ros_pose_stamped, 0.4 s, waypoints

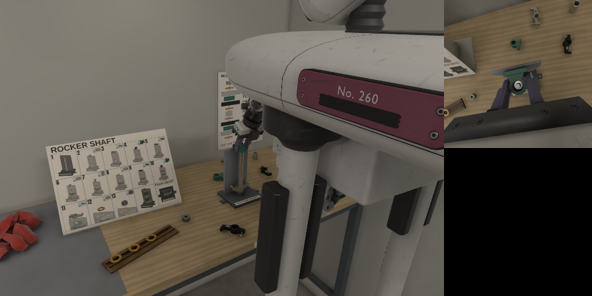R 763 -150 218, 43 5 -90, 10 -100 0, 32. Base. Camera -169 405 654, 83 -42 -38, -45 -89 1
pose: {position: {x: 0.7630, y: -0.1497, z: 0.2181}, orientation: {x: -0.974, y: -0.048, z: -0.221, w: 0.013}}
gripper: {position: 0.0317}
base: {forward: 0.0000, left: 0.0000, turn_left: 0.000}

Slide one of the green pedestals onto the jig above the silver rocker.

pose: {position: {x: 0.7624, y: -0.1503, z: 0.1830}, orientation: {x: -0.955, y: -0.048, z: -0.293, w: 0.014}}
gripper: {position: 0.0276}
base: {forward: -0.0001, left: 0.0000, turn_left: 0.000}
